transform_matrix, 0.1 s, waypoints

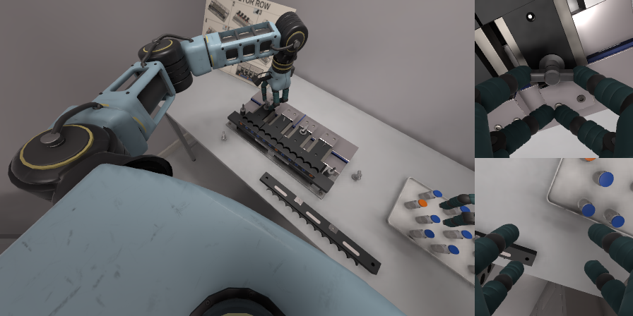R 381 -369 195, 0 0 -100, 20 -98 0, 56, tips 19 -36 131, 19 36 131, -19 36 131, -19 -36 131. L 558 154 113, 2 1 -100, 58 81 3, 30, tips 19 22 131, 19 -25 131, -19 -7 126, -19 8 126. Base. Camera 107 31 548, 38 23 -90, 52 -86 0
right matrix: 0.981 0.196 -0.001 0.381 0.196 -0.981 0.000 -0.369 -0.001 0.000 -1.000 0.195; gripper: 0.056; thumb: 0.019 -0.036 0.131; index: 0.019 0.036 0.131; middle: -0.019 0.036 0.131; ring: -0.019 -0.036 0.131
left matrix: -0.814 0.581 0.024 0.558 0.581 0.814 0.015 0.154 -0.011 0.026 -1.000 0.113; gripper: 0.030; thumb: 0.019 0.022 0.131; index: 0.019 -0.025 0.131; middle: -0.019 -0.007 0.126; ring: -0.019 0.008 0.126
base: 0.000 0.000 0.000

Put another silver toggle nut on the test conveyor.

right matrix: 0.978 0.206 -0.004 0.382 0.206 -0.978 0.001 -0.368 -0.003 -0.002 -1.000 0.195; index: 0.019 0.037 0.131; ring: -0.019 -0.037 0.131
left matrix: -0.417 0.908 0.026 0.551 0.909 0.417 0.002 0.148 -0.009 0.024 -1.000 0.112; gripper: 0.016; thumb: 0.019 0.013 0.129; index: 0.019 -0.011 0.127; middle: -0.019 -0.009 0.128; ring: -0.019 0.010 0.127
base: 0.000 0.000 0.001
